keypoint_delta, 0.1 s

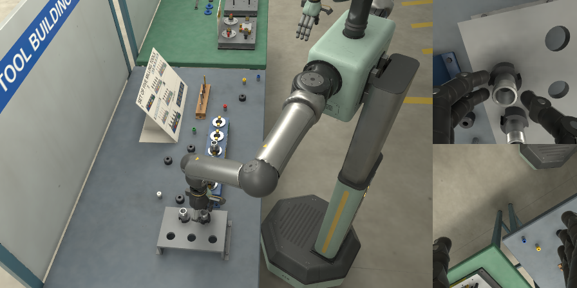R 399 983 1565, 0 100 0, -59 0 -81, 126, tips 0 -75 145, 23 74 147, 0 74 147, -23 74 147. L -113 1220 718, -1 100 0, -37 0 -93, 37, tips 0 28 145, 23 -26 147, 0 -26 147, -23 -102 129. Base. Camera 1346, -4 75 66, 100 5 0

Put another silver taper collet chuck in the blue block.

R501500500499500500499500500 L502505500497499496500499504t500501500i500500500m500500499r500500501 B500500500
